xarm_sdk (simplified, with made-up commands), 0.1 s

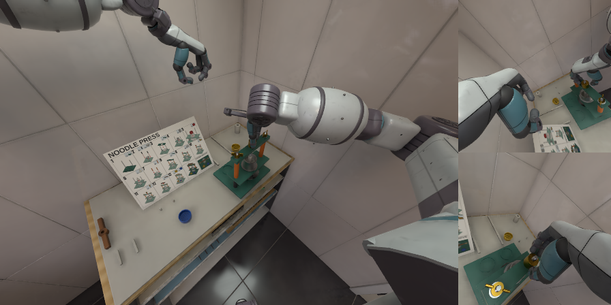R 570 -246 1112, -1 0 -100, 85 -52 -1, 36, tips 17 30 153, 34 87 155, 9 87 154. L 702 -51 1319, 0 1 -100, -52 86 1, 11, tips 24 -36 133, 26 -81 135, 9 -55 93. Base. Head -15 46. Camera 121 -21 1539, 67 -18 -72, -26 -97 0
right.set_servo_cartesian([570.4, -246.2, 1111.6, -179.7, 0.1, 58.7])
right.set_gripper_position(259)
right.move_thumb(16.6, 30.4, 152.9)
right.move_index(34.3, 86.8, 154.8)
right.move_middle(9.1, 87.5, 154.2)
left.set_servo_cartesian([702.4, -50.7, 1319.2, 179.7, 0.4, -148.9])
left.set_gripper_position(81)
left.move_thumb(24.3, -35.9, 133.3)
left.move_index(25.8, -80.8, 135.3)
left.move_middle(8.8, -54.6, 92.9)
base.move(0.0, 0.0, 0.0)
head.move(-14.9, 45.7)

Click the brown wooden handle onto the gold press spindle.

right.set_servo_cartesian([570.6, -245.2, 1140.6, -179.7, 0.1, 58.8])
right.set_gripper_position(333)
right.move_thumb(20.2, 24.6, 152.9)
right.move_index(33.3, 91.8, 154.8)
right.move_middle(9.1, 91.4, 154.2)
left.set_servo_cartesian([702.5, -50.5, 1325.0, 179.6, 0.3, -148.9])
left.set_gripper_position(80)
left.move_thumb(24.0, -36.3, 133.6)
left.move_index(25.5, -80.9, 135.4)
left.move_middle(8.8, -54.5, 92.4)
base.move(-0.1, 0.2, 0.0)
